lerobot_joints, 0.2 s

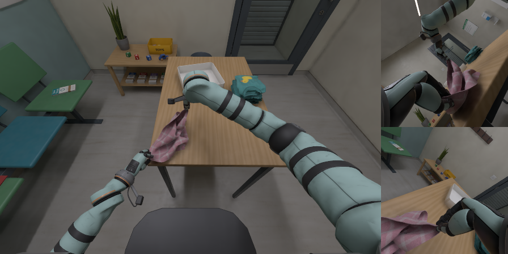R joints 63 20 -48 90 60 -102 90, 549 19 968, 0 7 -100, 99 12 1, 0, tips 12 33 105, 18 38 104, 3 39 106. L joints -18 28 -21 127 3 -18 24, 369 161 868, 62 -26 -74, -68 29 -67, 0, tips 12 -28 104, 17 -37 104, 3 -37 104. Torso joints 280. Base. Head 0 48. Camera 115 1 1400, 60 0 -80, 0 -100 0
{"right_j1.pos": 63.5, "right_j2.pos": 19.7, "right_j3.pos": -47.6, "right_j4.pos": 89.5, "right_j5.pos": 60.3, "right_j6.pos": -102.5, "right_j7.pos": 90.2, "right_grip.pos": 0, "right_thumb_x.pos": 11.9, "right_thumb_y.pos": 33.1, "right_thumb_z.pos": 104.9, "right_index_x.pos": 17.6, "right_index_y.pos": 38.0, "right_index_z.pos": 104.1, "right_middle_x.pos": 3.0, "right_middle_y.pos": 39.0, "right_middle_z.pos": 105.6, "left_j1.pos": -18.3, "left_j2.pos": 28.5, "left_j3.pos": -21.3, "left_j4.pos": 127.4, "left_j5.pos": 2.5, "left_j6.pos": -18.1, "left_j7.pos": 23.5, "left_grip.pos": 0, "left_thumb_x.pos": 12.4, "left_thumb_y.pos": -27.7, "left_thumb_z.pos": 104.4, "left_index_x.pos": 16.9, "left_index_y.pos": -37.3, "left_index_z.pos": 103.8, "left_middle_x.pos": 3.4, "left_middle_y.pos": -37.1, "left_middle_z.pos": 104.3, "t1.pos": 280.4, "forward.pos": 0.0, "left.pos": 0.0, "turn_left.pos": 0.0, "pan.pos": 0.1, "tilt.pos": 47.9}

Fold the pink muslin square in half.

{"right_j1.pos": 63.5, "right_j2.pos": 19.7, "right_j3.pos": -47.6, "right_j4.pos": 89.5, "right_j5.pos": 60.3, "right_j6.pos": -102.4, "right_j7.pos": 90.1, "right_grip.pos": 0, "right_thumb_x.pos": 18.1, "right_thumb_y.pos": 69.5, "right_thumb_z.pos": 83.8, "right_index_x.pos": 14.5, "right_index_y.pos": 16.9, "right_index_z.pos": 91.0, "right_middle_x.pos": 5.0, "right_middle_y.pos": 26.6, "right_middle_z.pos": 97.7, "left_j1.pos": -15.7, "left_j2.pos": 29.9, "left_j3.pos": -21.6, "left_j4.pos": 130.2, "left_j5.pos": 7.0, "left_j6.pos": -27.1, "left_j7.pos": 26.3, "left_grip.pos": 0, "left_thumb_x.pos": 13.5, "left_thumb_y.pos": -40.5, "left_thumb_z.pos": 100.5, "left_index_x.pos": 15.9, "left_index_y.pos": -29.3, "left_index_z.pos": 99.8, "left_middle_x.pos": 4.3, "left_middle_y.pos": -34.4, "left_middle_z.pos": 103.5, "t1.pos": 280.4, "forward.pos": -0.1, "left.pos": 0.0, "turn_left.pos": 0.0, "pan.pos": 0.1, "tilt.pos": 47.9}
